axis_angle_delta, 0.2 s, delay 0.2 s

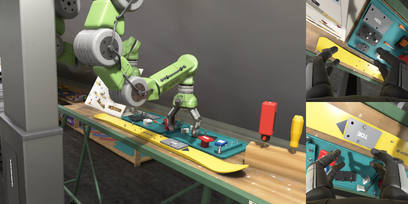R 424 -169 927, -1 -1 -100, -39 92 0, 72, tips 18 -47 146, 18 42 147, -18 41 147, -18 -41 147. L 469 251 996, 0 0 -100, 49 -87 0, 94, tips 18 55 147, 18 -55 147, -18 -55 147, -18 55 147. Base. Camera -366 -865 1249, 65 73 -20, 75 -66 4

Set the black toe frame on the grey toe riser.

right position: 9.4 0.7 0.1; rotation: 0.01 -0.01 1.00 38.6; gripper: 4.2; thumb: 0.0 1.5 0.0; index: 0.0 -1.9 0.0; middle: 0.0 -1.9 0.0; ring: 0.0 1.9 0.0
left position: 0.0 0.0 0.0; rotation: -0.55 0.83 0.05 0.1; gripper: 9.4; thumb: 0.0 0.0 0.0; index: 0.0 -0.1 0.0; middle: 0.0 -0.1 0.0; ring: 0.0 0.0 0.0
base: 0.0 0.0 0.0
